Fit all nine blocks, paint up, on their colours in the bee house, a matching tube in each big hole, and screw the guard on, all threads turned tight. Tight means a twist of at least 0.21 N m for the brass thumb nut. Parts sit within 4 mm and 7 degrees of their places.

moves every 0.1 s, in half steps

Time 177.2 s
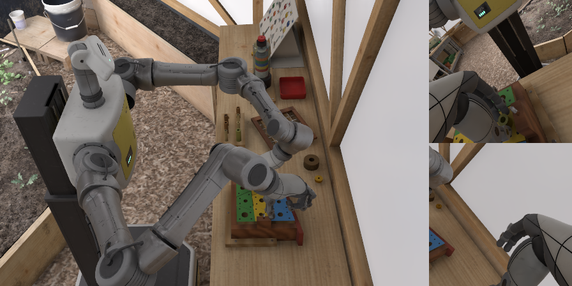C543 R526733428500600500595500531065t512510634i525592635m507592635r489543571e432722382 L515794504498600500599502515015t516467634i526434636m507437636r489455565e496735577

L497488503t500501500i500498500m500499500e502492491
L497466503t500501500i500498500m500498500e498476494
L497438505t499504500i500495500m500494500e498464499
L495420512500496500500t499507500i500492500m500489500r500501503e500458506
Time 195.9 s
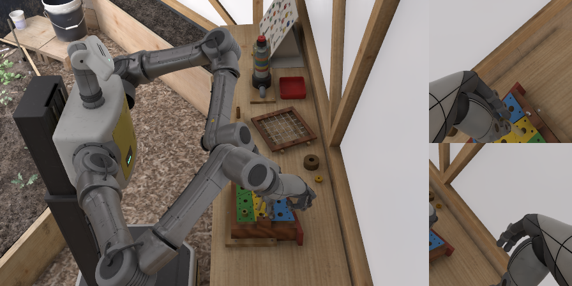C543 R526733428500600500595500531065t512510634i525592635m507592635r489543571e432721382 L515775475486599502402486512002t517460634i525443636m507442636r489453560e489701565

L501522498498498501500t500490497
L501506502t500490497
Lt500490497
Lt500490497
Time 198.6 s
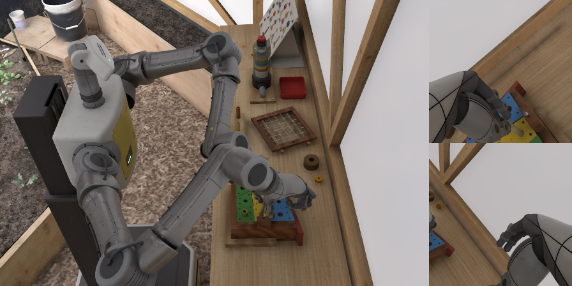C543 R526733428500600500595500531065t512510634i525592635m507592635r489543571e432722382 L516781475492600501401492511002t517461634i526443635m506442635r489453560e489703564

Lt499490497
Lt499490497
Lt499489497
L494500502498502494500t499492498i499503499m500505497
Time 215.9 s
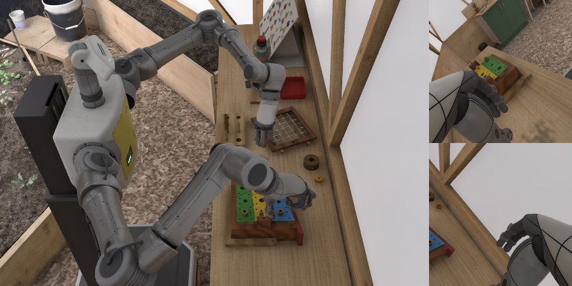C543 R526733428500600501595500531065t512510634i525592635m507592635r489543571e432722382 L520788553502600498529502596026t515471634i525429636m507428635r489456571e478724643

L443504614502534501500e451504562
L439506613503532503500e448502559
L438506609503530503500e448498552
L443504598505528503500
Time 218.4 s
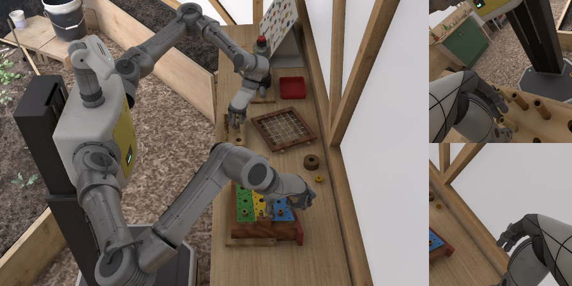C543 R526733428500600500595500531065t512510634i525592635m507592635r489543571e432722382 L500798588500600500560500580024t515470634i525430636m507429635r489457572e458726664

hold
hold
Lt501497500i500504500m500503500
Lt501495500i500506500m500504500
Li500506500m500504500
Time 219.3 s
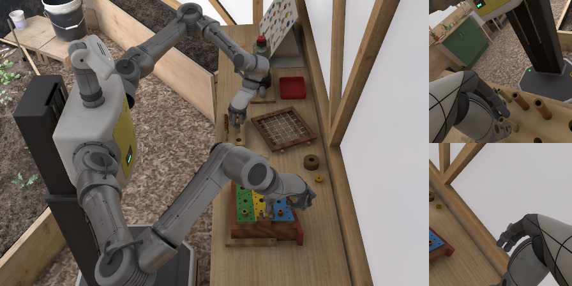C543 R526733428500600500595500531065t512510634i525592635m507592635r489543571e432722382 L501798587500600500560500580007t516462634i525440635m507437635r489457572e458726664

Li500504500m500505500
Lt500499500i500501500m500501500
Lt500495498i499501499m500501498r500500498
Lt501490496i499503498m499503497r500500497
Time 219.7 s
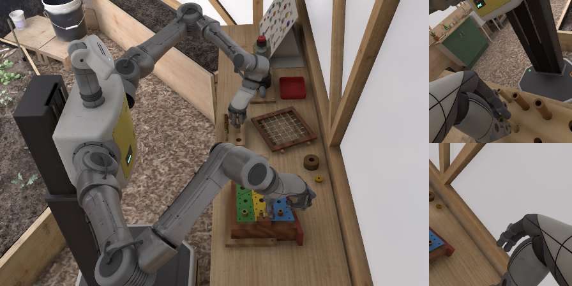C543 R526733428500600500595500531065t512510634i525592635m507592635r489543571e432722382 L501798587500600500560500580005t517461634i525442635m507438635r489456571e458726664

Lt501489496i499504498m499505497r500500497
L498486501t500493498m500504499r500500497
L498464501t500496499i500502499r500500497
L497446488t499496499r500500497
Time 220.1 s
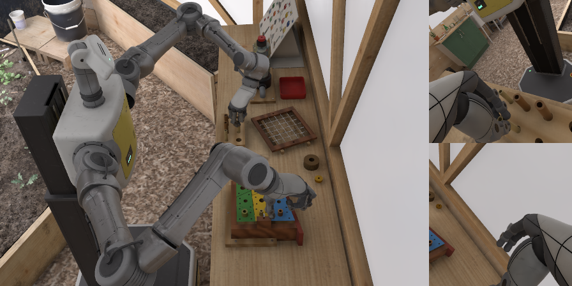C543 R526733428500600500595500531065t512510634i525592635m507592635r489543571e432722382 L501796587500600500560500580002t517459633i525443634m507438635r489456568e458725664

L497440468t499496499i500501500r500500497
L499446438502498499500t499495499r500499497
L498458407504498499500t499495499r500499497e553482452
L498466384503500497500t499495498r500499497e567484435
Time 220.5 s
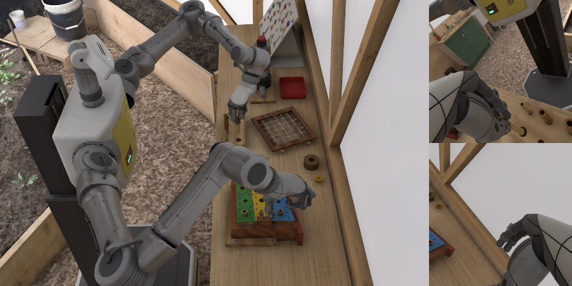C543 R526733429500600500595500531065t512510634i525592635m507592635r489543571e432722382 L501784575501600502559498580002t517459634i526443635m507438635r489456563e464721658

L497470372503500497500t499495498r500499498e574490423
L496472370503500497500t500494498i499502499m499505498r500499498e573490415
L496476370503500495500t500493498i499503499m499506497r500499499e569488407
L496480370t500492497r500499499e565490400
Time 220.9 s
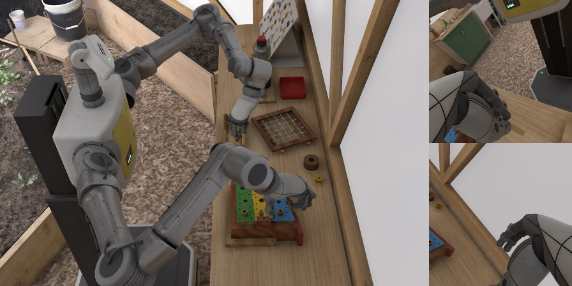C543 R526733428500600500595500531065t512510634i525592635m507592635r489543571e432721382 L501779549503600506560494580002t517459633i525444635m506438635r489454561e478718641

L497484368501500496500t500492497e560490391
L497486368503500495500t499492498e554490385
L497490368503500495500t499492498e548494378
L497494368501500496500t499492498e539496376
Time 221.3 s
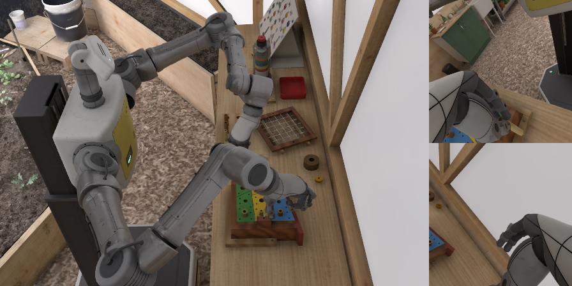C543 R526733428500600500595500531065t512510634i525592635m507592635r489543571e432722382 L501776521505600509560490580001t517459634i525444635m506439635r489454560e490715617

L498498370501500496500t499492497i499503499m500506497e532498370
L498500376503500495500t499492497e522500373
L498502390t499492497e513502386
L497506418t499492497m500506498
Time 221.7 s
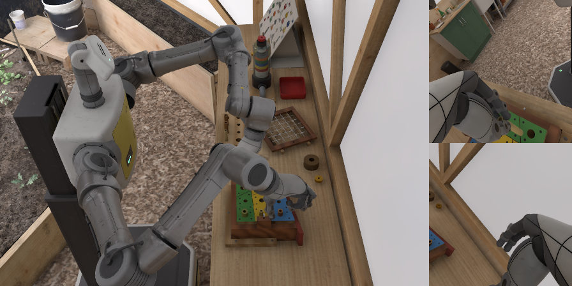C543 R526733428500600500595500531065t512510634i525592635m507592635r489543571e432721382 L501776498507599511560487579001t517459633i525444635m506439635r489454560e495714592

L500510448499498496500t499492497
L501510475t499492498
L500506494499500498500t498493498i500502499
Lt498495499i500501500m500505498
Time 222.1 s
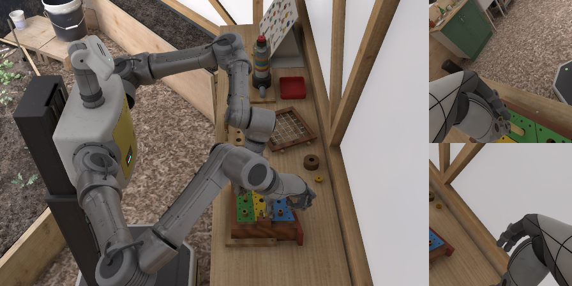C543 R526733428500600500595500531065t512510634i525592635m507592635r489543571e432721382 L501778487508599512559486580001t517459634i525444635m506439635r489454560e495715584

Lt498495498
L496498501t498495498
L497502503496500499500t498494498
L496506507491500498500t498494499
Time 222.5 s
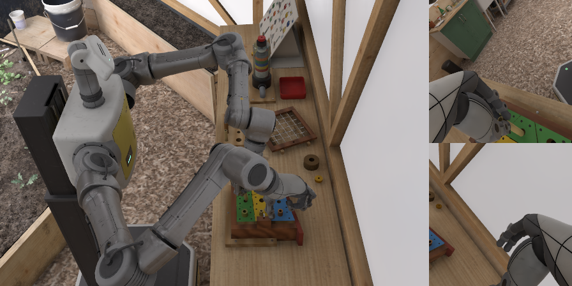C543 R526733428500600500595500531065t512510634i525592635m507592635r489543571e432721382 L501778487508599511559486580002t517460634i525444635m507439635r489454560e495716585

L496510509491500498500t498494499
L495508505t498494498
L496506501t498494498
L498506501t497494498
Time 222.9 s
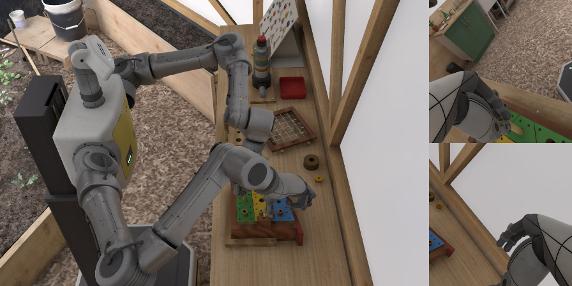C543 R526733428500600500595500531065t512510634i525592635m507592635r489543571e432721382 L500780488509599507559489580002t517459634i525444635m507439635r489454560e495718587

L499506502t497495498
Lt497495498
Lt497494498
Lt497494498
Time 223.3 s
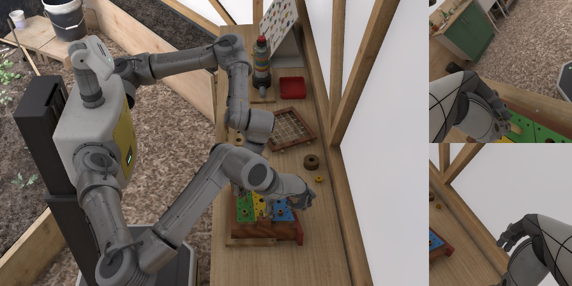C543 R526733428500600500595500531065t512510634i525592635m507592635r489543571e432721382 L501781488509599507559489580002t517460634i525444635m507439635r489454560e496718588

Lt497494498
L499500504495500504500t497496499i500500499m500504498r500500501
L505504509488500508500t497497499i500499500m500503499r500501502
L508512514484500511500t498497499
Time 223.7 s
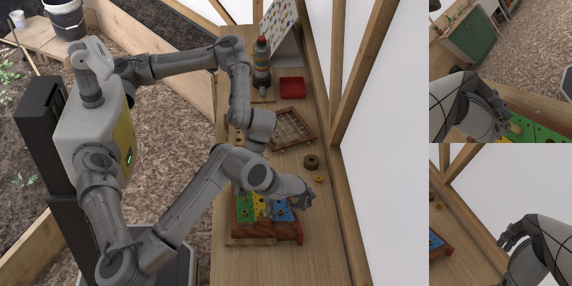C543 R526733428500600500595500531065t512510634i525592635m507592635r489543571e432721382 L501782489506600502559495580003t517460634i526443635m507439635r489454562e496721590

L506522515485500513500t498497499m500502499r500501502
L503530512490500509500t498498499r500501502e502540516
L502538506t498498499r500501502e502532501
L499540502t498497499r500500502e501528498
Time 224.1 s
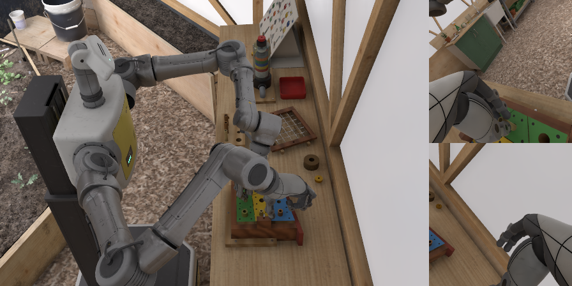C543 R526733428500600500595500531065t512510634i525592635m507592635r489543571e432722382 L502789490500600496559503580004t517461634i526443635m507439635r489456564e496728594

L496538501t498497499e502524493
L499526502t498497499e501518496
L499512502t498497499e501512496
Lt498497499e501508496
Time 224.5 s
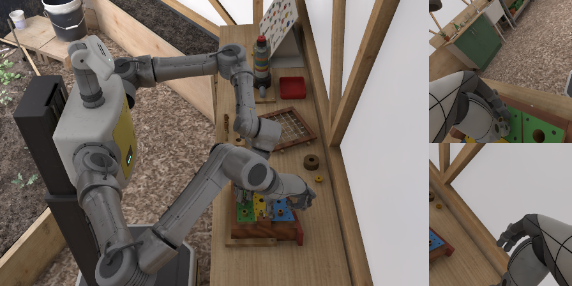C543 R526733428500600500595500531065t512510634i525592635m507592635r489543571e432722382 L502794490500600496559503580004t517461634i526443635m507439635r489455565e497732594

Lt498497499
Lt498497499
Lt499498500m500501500
Lt500499500m500500501
L499500502t500501500i500499500m500499500
L499502502
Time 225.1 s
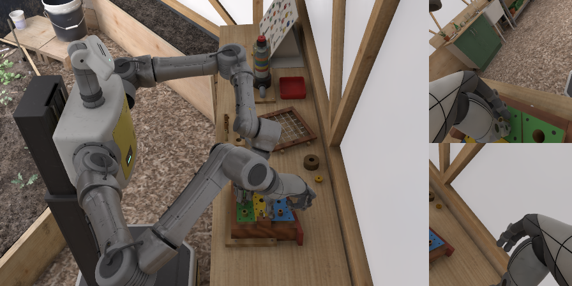C543 R526733428500600500595500531065t512510634i525592635m507592635r489543571e432722382 L502794490500600496559503580005t517462634i526442635m507438636r489455565e497732594

L499492502t500501500i500498500m500499499
L497472503t500502500i500498500m500498500
L496466514498502501500t499505500i500494500m500495500
L493474533500504500500t499509500i500488500m500492500r500501503e496486528
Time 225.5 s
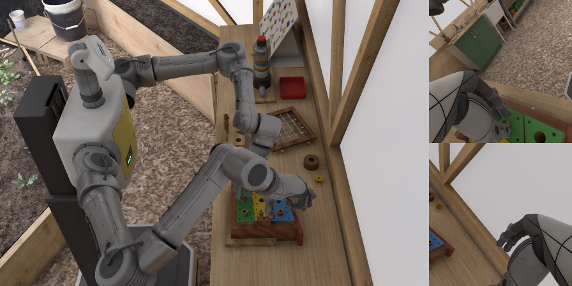C543 R526733428500600500595500531065t512510634i525592635m507592635r489543571e432722382 L502791491500600496560503580010t516464634i526439635m507435635r489455565e497730595

L490488559500504500500t499508500i500488500m500492500r500501504e493490550
L487494585502506499500r500501505e490496567
L485498606502508499500e482502590
L483500621502510501500e476500596
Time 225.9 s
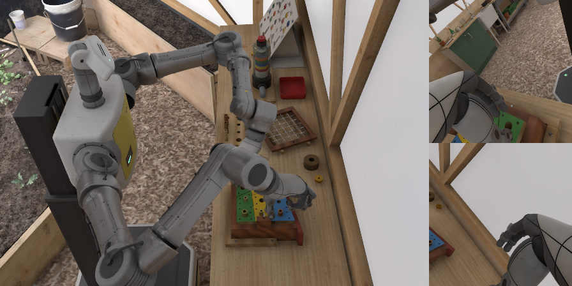C543 R526733428500600501595500531065t512510634i525592635m507592635r489543571e432722382 L499789510501600496564502577028t515471634i526428635m507427635r489456570e494728609

L481500628502510501500r500500501e470500598
L481500628502510501500e462502600
L481498628502510501500e457496596
L481500628502510501500
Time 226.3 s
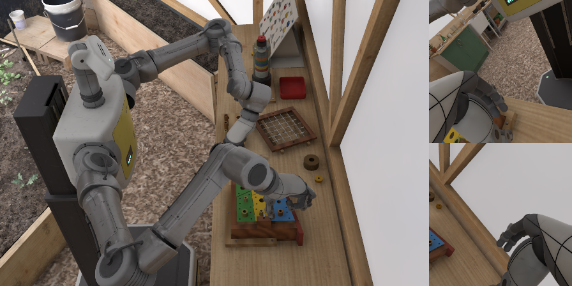C543 R526733428500600501595500531065t512510634i525592635m507592635r489543571e432722382 L495789536501600497569502572028t515472634i526427635m507427635r489456571e486728631

L481500628504510501500
L481500630504510501500e444494581
L483500630502510501500e437488578
L483500630502512501500
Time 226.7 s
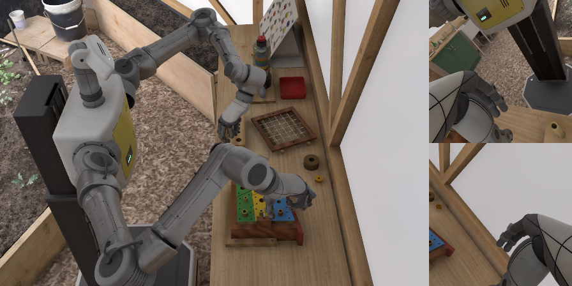C543 R526733428500600500595500531065t512510634i525592635m507592635r489543571e432721382 L492789562501600498574501568028t515472634i526427635m507427635r489456571e473726650

L481500624504510501500
L482498613504510501500
L485500594502508501500
L491500569502506501500e464490527
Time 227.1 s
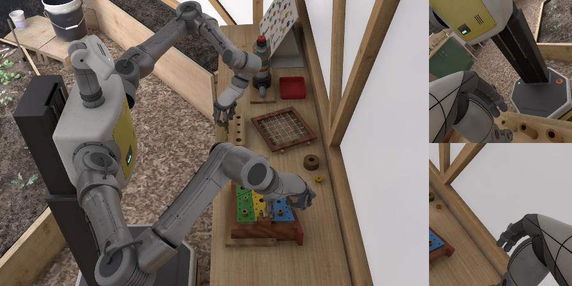C543 R526733428500600500595500531065t512510634i525592635m507592635r489543571e432722382 L489789582501600499578500563028t515472634i526427635m507427635r489456571e459724663

L495500541
L497498518
hold
hold
hold
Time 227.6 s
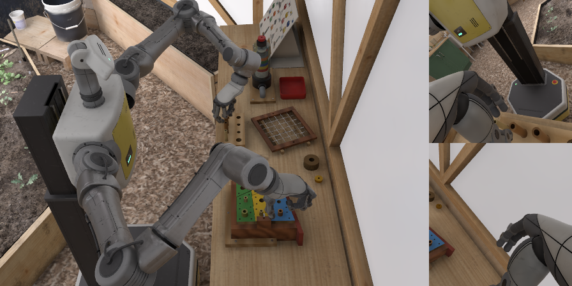C543 R526733428500600500595500531065t512510634i525592635m507592635r489543571e432722382 L488789587500600500578500562028t515472634i526427635m507427635r489456571e456723665

L499518502
L497538503
L497544503
L499536502
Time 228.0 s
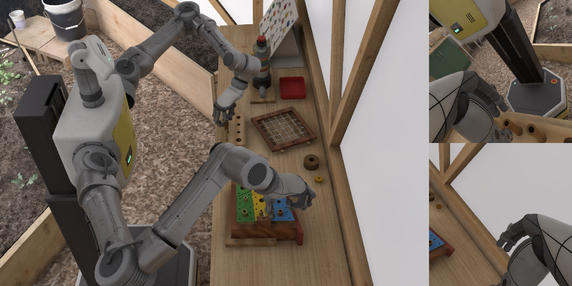C543 R526733428500600500595500531065t512510634i525592635m507592635r489543571e432722382 L488796588500600500578500562028t515472634i526427635m507427635r489456571e456726665

L498520501
L498506501500500500500
hold
hold
Lt500499500i500501500m500502500
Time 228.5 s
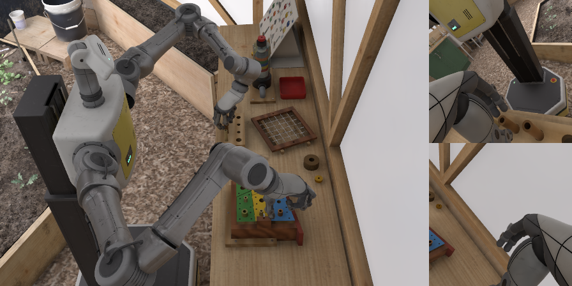C543 R526733428500600500595500531065t512510634i525592635m507592635r489543571e432722382 L488798588500600500578500562028t515472634i526427635m507427635r489456571e457727665

Lt501496500i500504500m500505500
Lm500505500
Lt501496500i500504500m500505500
Lt501497500i500504500m500505500
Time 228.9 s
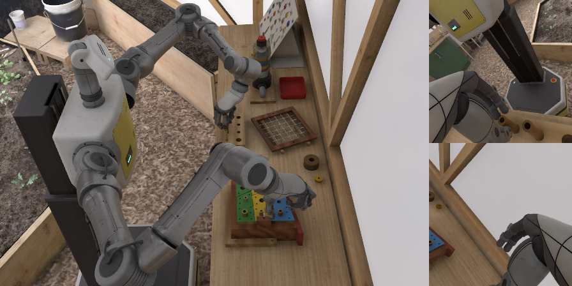C543 R526733428500600500595500531065t512510634i525592635m507592635r489543571e432722382 L488798588500600500578500562018t516467634i526432635m507433635r489456571e457727665

Lt500497500i500504500m500505500
Lt500497500i500504500m500505500
Lt501497500i500504500m500505500
Lt501497500i500504500m500505500
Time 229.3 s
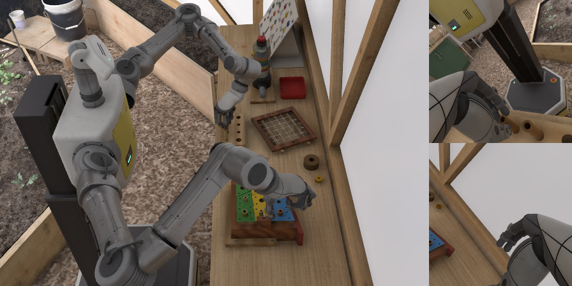C543 R526733428500600500595500531065t512510634i525592635m507592635r489543571e432722382 L488798588500600500578500562010t516465634i526437635m507439636r489456571e457727665

Lt500501500i500505500m500506499
Lt500498500i500501500m500501499
Lt501493498i499501499m500502498r500500499
Lt501487497i499502499m500503498r500500497
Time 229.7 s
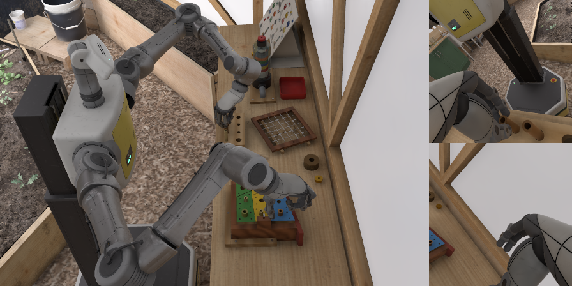C543 R526733428500600500595500531065t512510634i525592635m507592635r489543571e432722382 L488798588500600500578500562009t516464634i526438635m507441635r489456571e457727665

Lt501488496i499504498m500505498
L498494501t501489497i499506498m499506498r500500497
L498476501t501490497r500500497
L498450501t501490497r500500497
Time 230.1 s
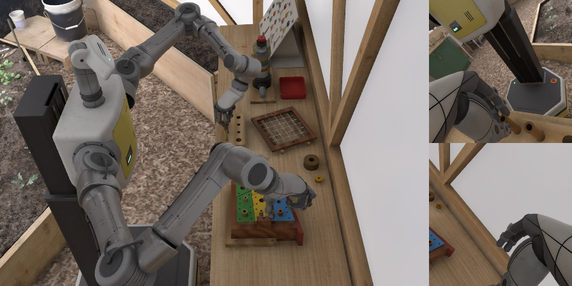C543 R526733428500600500595500531065t512510634i525592635m507592635r489543571e432722382 L488795588500600500578500562006t516462634i526437635m506442635r489456566e456727665

L496424499t501490497i499507498m500504498r500500497e495462497
L497408497t501490497r500499497e496456495
L501400487t500490497r500499497e505460488
L505404474502498499500t500490497r500499497e515466481
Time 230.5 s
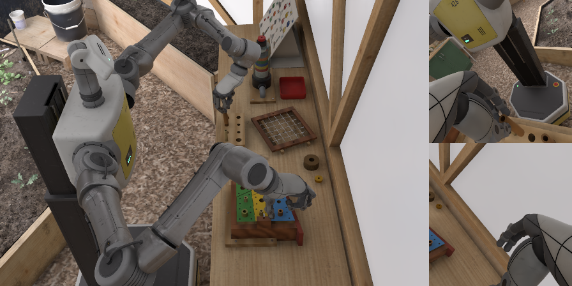C543 R526733428500600500595500531065t512510634i525592635m507592635r489543571e432722382 L489776586501600500578500562006t516463634i526438636m506443635r489455563e455718665

L512426447502496499500t500490497e540476464
L520448417502494499500t500490497r500499498e560484447
L525470393504492499500t500490497e578494430
L527482378503490497500t500490497m500503499r500498499e581494419
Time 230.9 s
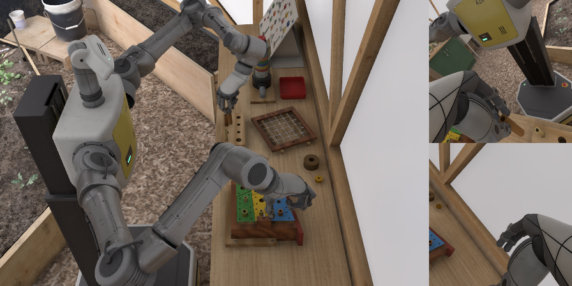C543 R526733428500600500595500531065t512510634i525592635m507592635r489543571e432722382 L493767568501600503575497566006t516463634i526438636m506443635r489454560e465714655

L528492371503490495500t500490497e580496408
L528494371503490495500t500490497e576498401
L528498371503490495500t500490497e570500397
L530502371501490496500t500490497e563500393
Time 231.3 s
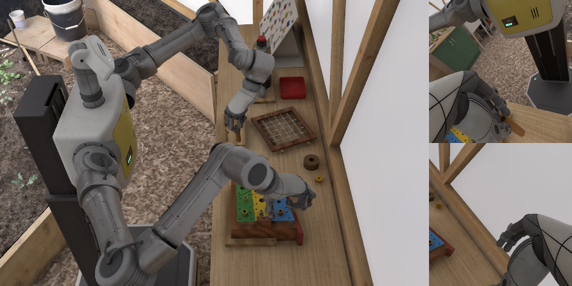C543 R526733428500600500595500531065t512510634i525592635m507592635r489543571e432722382 L500766541503600506570493571006t516463634i526438636m506442635r489453560e481713635

L530506373500490494500t500490497e555500388
L530510373500490494500t500490497e548504384
L528512373500490494500t500490497e539504383
L529516375501490496500t500490497e532506379
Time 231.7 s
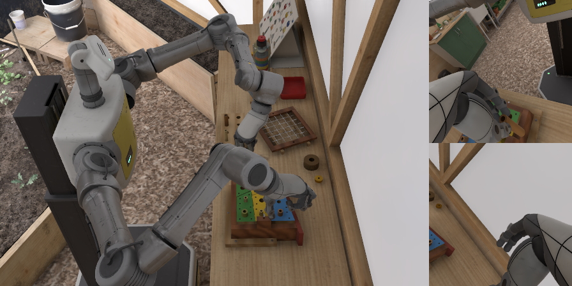C543 R526733428500600500595500531065t512510634i525592635m507592635r489543571e432722382 L506768518505600509566491575006t516463634i526438636m506442635r489453560e491712611

L529518377502490493500t500490497i498507497e524506374
L529522382502492493500t500490497e517514377
L523522398500492494500t500490497e509516393
L517526422498494494500t500490497
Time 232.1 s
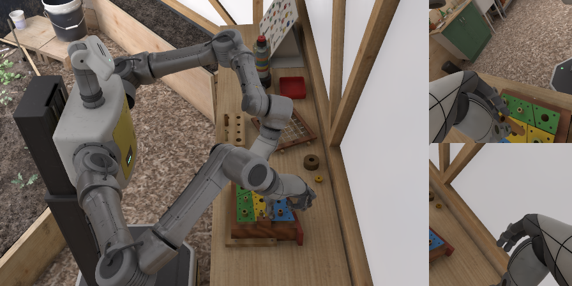C543 R526733428500600500595500531065t512510634i525592635m507592635r489543571e432722382 L512772492507599512560487579006t516463634i526438635m506442635r489453560e495714587

L510532455499496496500t500490497
L505536480t500490497
L501524496t500490497
Lt500490497
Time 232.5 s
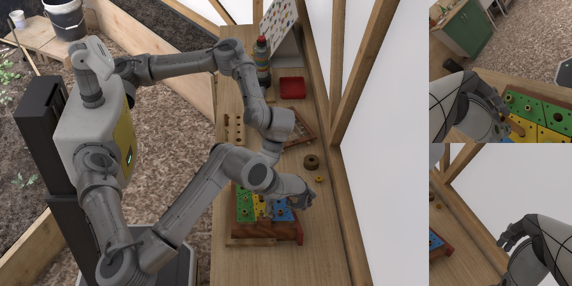C543 R526733428500600500595500531065t512510634i525592635m507592635r489543571e432722382 L514778487508599512559486579006t516463634i526438635m506442635r489453560e495718580

Lt500490497
L499498502t500490497
L499500502t500490497
L502504506496500499500t500490497
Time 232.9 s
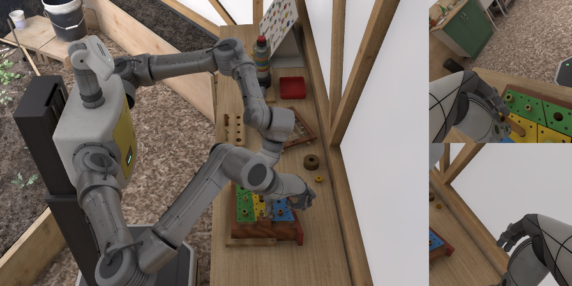C543 R526733428500600500595500531065t512510634i525592635m507592635r489543571e432722382 L514778487508599511559486579006t516463634i526438635m506442635r489453560e495718580

L504508507492500500500t500490497
L502506506t500490497
L496506501t500490497
L496506499t500490497
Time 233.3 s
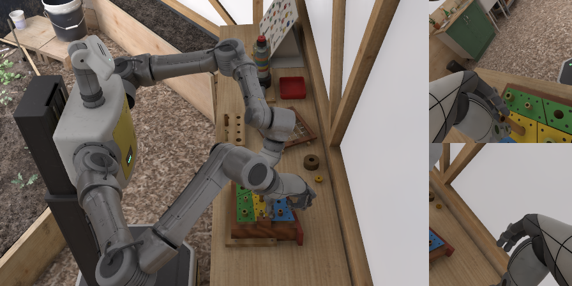C543 R526733428500600500595500531065t512510634i525592635m507592635r489543571e432722382 L514780487508599508559489580006t516463634i526438635m506442635r489453560e496720582

L496506501t500490497m500502499
L499504502t499490497
Lt499490497
Lt499490497
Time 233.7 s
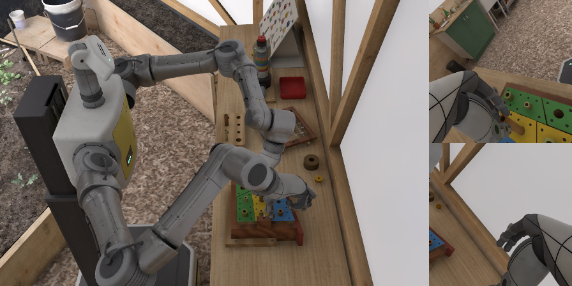C543 R526733428500600500595500531065t512510634i525592635m507592635r489543571e432722382 L514781487508599508559489580006t516463634i526438635m506442635r489453560e496721582

Lt499490497
Lt499490497
Lt499490497
L497496503t499490497
Lt499490497
Lt499490497
Lt499490497
Lt499490497
Lt499490497
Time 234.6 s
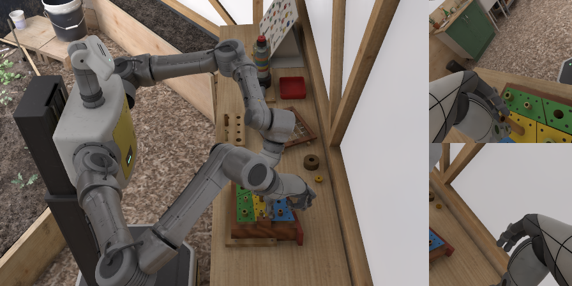C543 R526733428500600500595500531065t512510634i525592635m507592635r489543571e432722382 L514781487508599508559489580006t516463634i526438635m506442635r489453560e496720582

L500502506497500503500t499492498i498506498
L503506512490500509500t499493498i499505498m500501499
L506512515485500513500t498494499i499505499r500501501
L507522517484500511500t498495499e504536522
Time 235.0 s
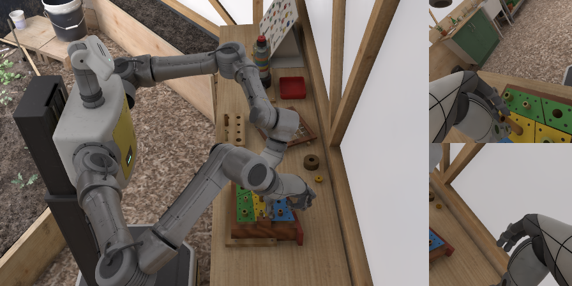C543 R526733428500600500595500531065t512510634i525592635m507592635r489543571e432722382 L515782488502600502560497580007t516463634i526437635m506442635r489453560e496725585

L505530511488500508500t498495499i499505499m500501500r500501502
L502538506t498496499i499504499r500501502
L499540502t498496499r500501502
L498536501t498496498r500501502
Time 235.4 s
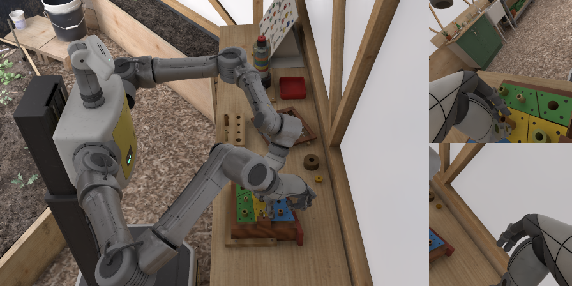C543 R526733428500600500595500531065t512510634i525592635m507592635r489543571e432722382 L516791489499600497560503580008t516463634i526437636m506442636r489455563e497731587

L497526503t498496498
L497512503t498496499
Lt498496499r500500501
Lt498496499
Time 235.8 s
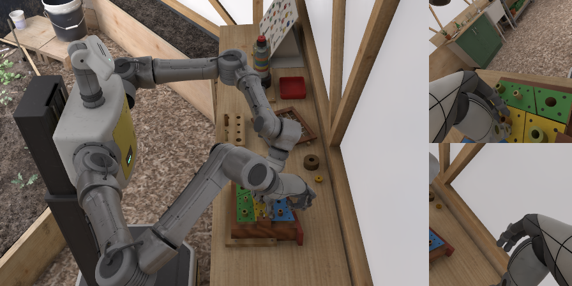C543 R526733428500600500595500531065t512510634i525592635m507592635r489543571e432721382 L516794489499600497560503580008t516464634i526438636m506442636r489455564e497733587

Lt498496499
Lt499498500i499502500m501500500
L499500502t500500501i500501500m500500501
Lt500501500i500499500m500499500
L499502502
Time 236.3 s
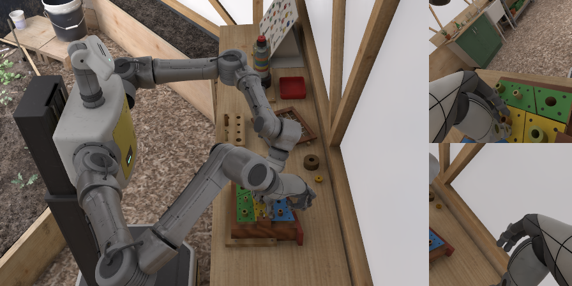C543 R526733428500600500595500531065t512510634i525592635m507592635r489543571e432722382 L516794489499600497560503580009t516465635i526437636m507441636r489455565e497734587

L497488503t500501499i500499499m500498499
L497466503t500502500i500499500
L495442512500498500500t499505500i500495500m500494500e498468509
L492432529t499507500i500492500m500488500r500501503e497458526
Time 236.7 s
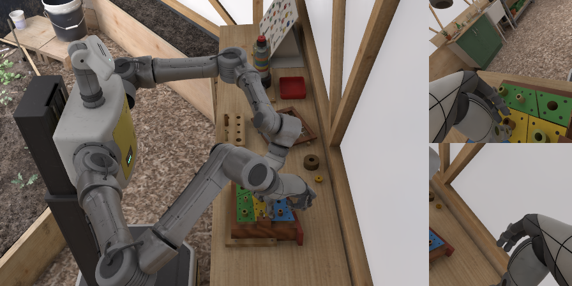C543 R526733428500600500595500531065t512510634i525592635m507592635r489543571e432721382 L516788490499600497559503580014t516467634i526435636m507439635r489455565e497730589

L484438554500496500500t499506500i500493500m500488500r500501505e495462554
L479460585500494500500t500503500m500493500r500501505e491476584
L473478608501492502500t500499500e483484607
L469490623501492502500t500499500r500500502e473486618
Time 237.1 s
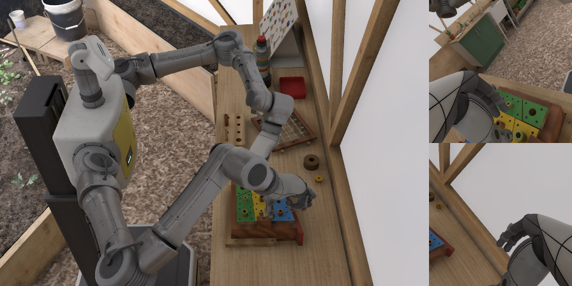C543 R526733428500600501595500531065t512510634i525592635m507592635r489543571e432721382 L512779506500600497556503583028t515472634i526428636m507427635r489456570e494723606

L466496628502492501500e464490621
L467500630502492501500e455494619
L466502628502492501500e447492613
L468504628502492501500e440494609
